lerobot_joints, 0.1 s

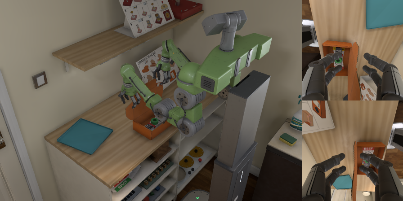R joints 2 -1 76 48 123 157 -62, 555 -168 251, 10 17 -98, -99 5 -9, 36, tips 19 -26 146, 18 26 147, -18 25 147, -18 -26 147. L joints -4 -7 85 42 129 147 -48, 543 133 242, 10 -15 -98, 99 8 9, 53, tips 18 35 147, 18 -35 147, -18 -35 147, -18 35 147. Torso joints 806. Base. Camera -556 1209 1357, 53 -61 -58, -76 -65 0
{"right_j1.pos": 1.7, "right_j2.pos": -0.9, "right_j3.pos": 75.8, "right_j4.pos": 47.6, "right_j5.pos": 123.2, "right_j6.pos": 157.3, "right_j7.pos": -61.9, "right_grip.pos": 28, "right_thumb_x.pos": 18.7, "right_thumb_y.pos": -25.8, "right_thumb_z.pos": 146.5, "right_index_x.pos": 18.4, "right_index_y.pos": 25.8, "right_index_z.pos": 146.5, "right_middle_x.pos": -18.4, "right_middle_y.pos": 25.4, "right_middle_z.pos": 146.6, "right_ring_x.pos": -18.4, "right_ring_y.pos": -25.6, "right_ring_z.pos": 146.7, "left_j1.pos": -3.5, "left_j2.pos": -7.2, "left_j3.pos": 84.7, "left_j4.pos": 41.6, "left_j5.pos": 129.4, "left_j6.pos": 147.1, "left_j7.pos": -47.7, "left_grip.pos": 42, "left_thumb_x.pos": 18.2, "left_thumb_y.pos": 34.7, "left_thumb_z.pos": 146.8, "left_index_x.pos": 18.4, "left_index_y.pos": -34.5, "left_index_z.pos": 147.1, "left_middle_x.pos": -18.4, "left_middle_y.pos": -34.7, "left_middle_z.pos": 146.5, "left_ring_x.pos": -18.4, "left_ring_y.pos": 35.0, "left_ring_z.pos": 146.6, "t1.pos": 806.4, "forward.pos": 0.0, "left.pos": 0.0, "turn_left.pos": 0.0}

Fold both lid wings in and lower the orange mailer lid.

{"right_j1.pos": 1.6, "right_j2.pos": -1.9, "right_j3.pos": 76.0, "right_j4.pos": 48.8, "right_j5.pos": 123.3, "right_j6.pos": 156.9, "right_j7.pos": -61.6, "right_grip.pos": 28, "right_thumb_x.pos": 18.7, "right_thumb_y.pos": -25.4, "right_thumb_z.pos": 146.1, "right_index_x.pos": 18.4, "right_index_y.pos": 26.4, "right_index_z.pos": 146.5, "right_middle_x.pos": -18.4, "right_middle_y.pos": 25.3, "right_middle_z.pos": 146.7, "right_ring_x.pos": -18.4, "right_ring_y.pos": -25.8, "right_ring_z.pos": 146.7, "left_j1.pos": -2.4, "left_j2.pos": -1.3, "left_j3.pos": 82.6, "left_j4.pos": 37.5, "left_j5.pos": 131.6, "left_j6.pos": 146.5, "left_j7.pos": -52.4, "left_grip.pos": 43, "left_thumb_x.pos": 18.2, "left_thumb_y.pos": 34.6, "left_thumb_z.pos": 146.8, "left_index_x.pos": 18.4, "left_index_y.pos": -34.6, "left_index_z.pos": 147.1, "left_middle_x.pos": -18.4, "left_middle_y.pos": -35.0, "left_middle_z.pos": 146.6, "left_ring_x.pos": -18.4, "left_ring_y.pos": 35.1, "left_ring_z.pos": 146.7, "t1.pos": 806.4, "forward.pos": 0.0, "left.pos": 0.0, "turn_left.pos": 0.0}
